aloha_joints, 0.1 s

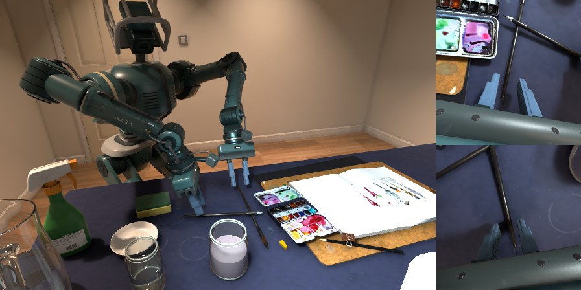R joints -57 133 36 98 111 -45 2, 517 -280 789, 21 15 -97, 53 -85 -2, 30. L joints 106 -4 -125 73 103 -36 31, 552 -119 789, 35 -35 -87, -71 -70 0, 31. Torso joints 249. Camera 884 -707 1207, -53 75 -40, 83 56 -4
[1.856, -0.067, -2.177, 1.281, 1.789, -0.623, 0.536, 0.28, -0.994, 2.327, 0.627, 1.704, 1.942, -0.793, 0.043, 0.27, 0.249]

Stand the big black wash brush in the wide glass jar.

[1.841, -0.072, -2.182, 1.269, 1.782, -0.617, 0.535, 0.28, -1.003, 2.327, 0.624, 1.702, 1.938, -0.785, 0.041, 0.27, 0.249]
